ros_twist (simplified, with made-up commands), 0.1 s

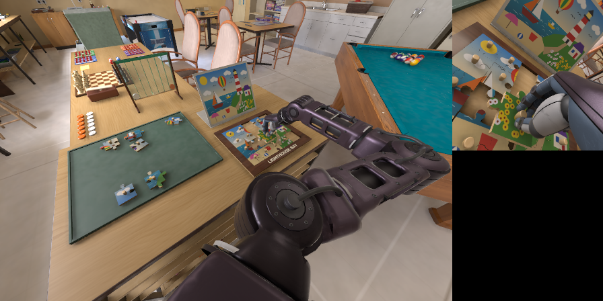R 179 -589 74, 0 0 -100, 81 -58 0, 5, tips 12 30 105, 20 48 106, 5 45 105, -8 35 51, -18 34 47. Base. Head -60 48. Camera 88 -71 510, 34 -58 -74, -87 -50 0

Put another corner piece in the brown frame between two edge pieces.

twist: {linear: {x: -0.190, y: -0.199, z: -0.007}, angular: {x: -0.03, y: -0.01, z: -0.06}}
gripper: {position: 0.001}
thumb: {thumb_x: 0.000, thumb_y: 0.000, thumb_z: 0.000}
index: {index_x: 0.000, index_y: 0.000, index_z: 0.000}
middle: {middle_x: 0.000, middle_y: 0.000, middle_z: 0.000}
ring: {ring_x: 0.000, ring_y: 0.000, ring_z: 0.000}
little: {little_x: 0.000, little_y: 0.000, little_z: 0.000}
cmd_vel: {linear: {x: 0.000, y: 0.000}, angular: {z: 0.00}}
head: {pan: 0.00, tilt: 0.00}
